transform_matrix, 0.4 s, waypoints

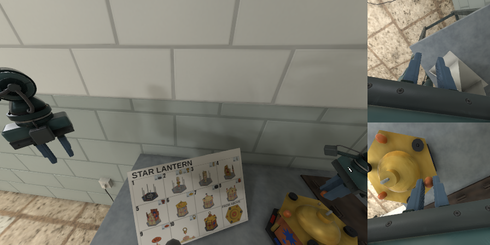R 316 -485 210, 9 17 -98, 88 -47 0, 17. L 410 336 336, 0 1 -100, 62 -78 0, 28. Base. Camera 118 -6 617, 85 -6 -53, -7 -100 0
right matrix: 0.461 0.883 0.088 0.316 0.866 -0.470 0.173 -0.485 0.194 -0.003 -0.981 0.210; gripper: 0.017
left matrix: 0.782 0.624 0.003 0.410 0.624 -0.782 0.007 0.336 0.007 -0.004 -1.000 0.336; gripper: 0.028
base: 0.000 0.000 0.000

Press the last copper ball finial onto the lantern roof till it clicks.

right matrix: 0.461 0.883 0.088 0.311 0.866 -0.470 0.173 -0.490 0.194 -0.003 -0.981 0.185; gripper: 0.008
left matrix: 0.782 0.623 0.004 0.411 0.623 -0.782 0.008 0.335 0.008 -0.004 -1.000 0.336
